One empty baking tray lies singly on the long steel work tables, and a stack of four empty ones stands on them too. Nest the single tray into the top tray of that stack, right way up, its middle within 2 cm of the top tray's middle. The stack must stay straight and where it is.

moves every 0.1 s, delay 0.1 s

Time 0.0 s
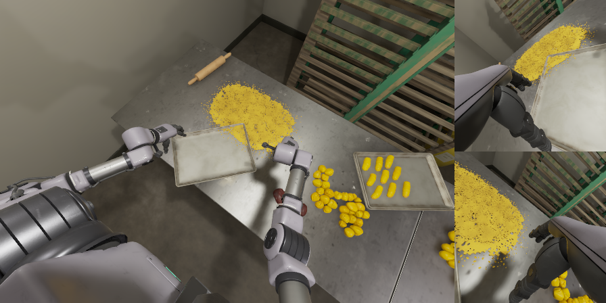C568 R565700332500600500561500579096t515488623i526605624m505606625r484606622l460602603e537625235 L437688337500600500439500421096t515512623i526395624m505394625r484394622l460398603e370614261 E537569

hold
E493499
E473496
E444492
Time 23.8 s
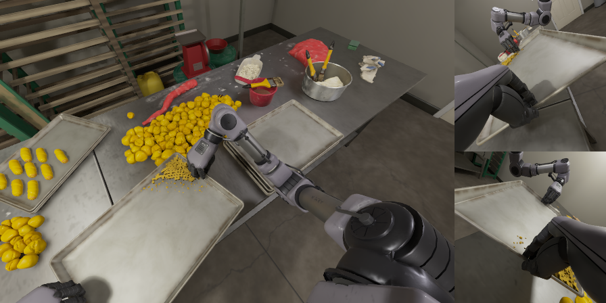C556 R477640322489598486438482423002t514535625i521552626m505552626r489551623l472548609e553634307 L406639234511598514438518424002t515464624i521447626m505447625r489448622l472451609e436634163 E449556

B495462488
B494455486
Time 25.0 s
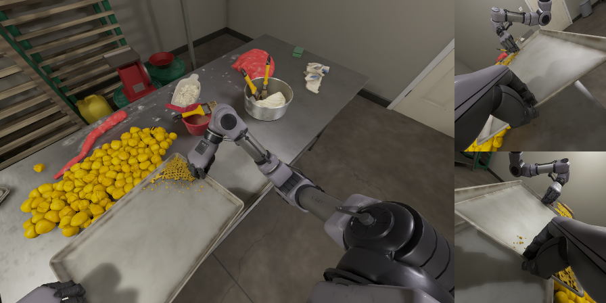C556 R478640322488598486438482423002t514535625i521552626m505552625r489551623l472548609e549634305 L406640234511598514438518424002t515464624i521447626m505447625r489448622l472451609e434634160 E449556

B491430477
B492433478
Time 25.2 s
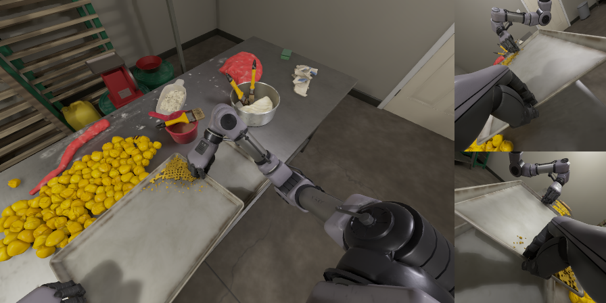C556 R478640322489598486438482423002t514535625i521552626m505552625r489551623l472548609e553634307 L406640234511598514438518424002t515464624i521447626m505447625r489448622l472451609e436634163 E449556

B492438479
L498499499 B493444481
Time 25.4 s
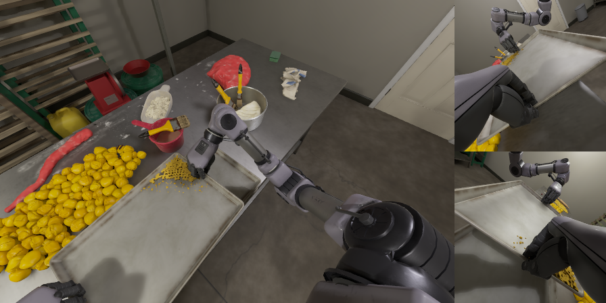C556 R478640323489598486438482423002t514535625i521552626m505552625r489551623l472548609e552634307 L406640234511598515438518424002t515464624i521447626m505447625r489448622l472451609e436634163 E449556

B494449483
B495457486
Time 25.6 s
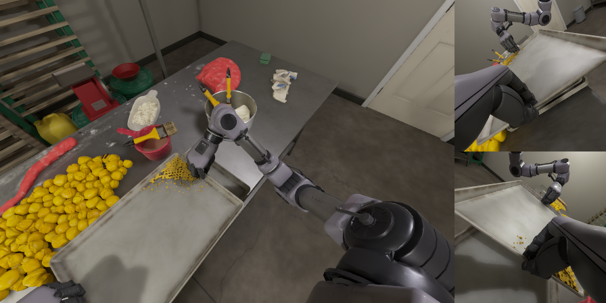C556 R478640322489598486438482423002t514535625i521552626m505552626r489551623l472548609e552634307 L406640234511598514438518424002t515464624i521447626m505446625r489448622l472451609e436634163 E449556

B496465489
B497473491
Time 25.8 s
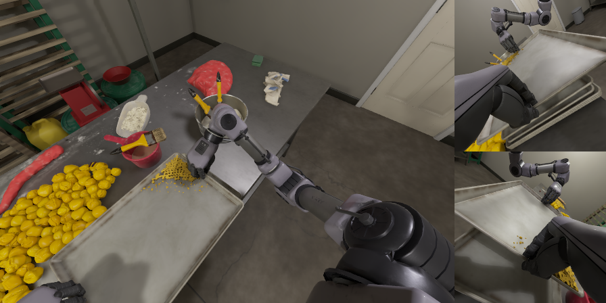C556 R478640322489598486438482423002t514535625i521552626m505552626r489551623l472548609e552634307 L406640234511598514438518424002t515464624i521447626m505446625r489448622l472451609e436634163 E449556

B498482494
B498490496
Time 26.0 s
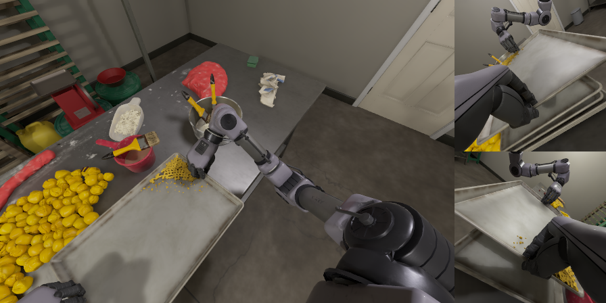C556 R478640322489598486438482423002t514535625i521552626m505552626r489551623l472548609e551634307 L406640234511598514438518424002t515464624i521447626m505446625r489448622l472451609e435634162 E449556

hold
hold
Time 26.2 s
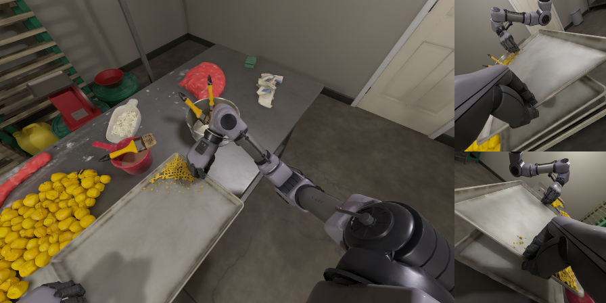C556 R478640322489598486438482423002t514535625i521552626m505552626r489551623l472548609e552634307 L406640234511598514438518424002t515464624i521447626m505446625r489448622l472451609e436634163 E449556

hold
hold
